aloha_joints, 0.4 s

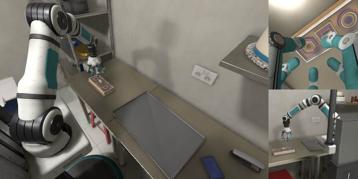R joints -46 39 89 2 52 43, 469 432 979, -3 1 -100, 100 4 -3, 52, tips 0 -34 146, 32 -11 147, 20 28 147, -20 28 146, -32 -10 147. Torso joints 737. Base. Camera 140 -377 1595, 49 54 -69, 76 -65 3
[-0.801, 0.688, 1.551, 0.032, 0.914, 0.743, 0.33, 0.000, -0.034, 0.146, 0.032, -0.011, 0.147, 0.020, 0.028, 0.147, -0.020, 0.028, 0.146, -0.032, -0.010, 0.147, 0.737, 0.000, 0.000, 0.000]

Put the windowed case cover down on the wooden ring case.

[-0.801, 0.617, 1.628, 0.032, 0.916, 0.742, 0.33, 0.000, -0.034, 0.146, 0.033, -0.011, 0.147, 0.020, 0.028, 0.147, -0.019, 0.027, 0.146, -0.032, -0.010, 0.147, 0.737, 0.000, 0.000, 0.000]
